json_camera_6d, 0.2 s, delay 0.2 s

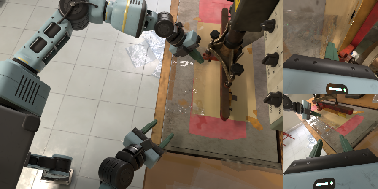R 63 112 790, 62 -44 65, 74 60 -31, 56. L 229 -136 980, 72 54 44, 63 -24 -74, 0. Camera 1599, -2 -44 -90
{"right": {"position": [0.063, 0.112, 0.790], "rotation": [0.252, -0.669, -0.699, 0.741, 0.598, -0.305], "gripper": 0.056}, "left": {"position": [0.229, -0.136, 0.980], "rotation": [0.291, -0.808, 0.512, 0.628, -0.242, -0.740], "gripper": 0.000}}

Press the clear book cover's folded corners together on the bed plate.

{"right": {"position": [0.063, 0.112, 0.789], "rotation": [0.252, -0.669, -0.699, 0.741, 0.598, -0.306], "gripper": 0.056}, "left": {"position": [0.187, -0.169, 0.958], "rotation": [0.296, -0.811, 0.505, 0.583, -0.265, -0.768], "gripper": 0.000}}
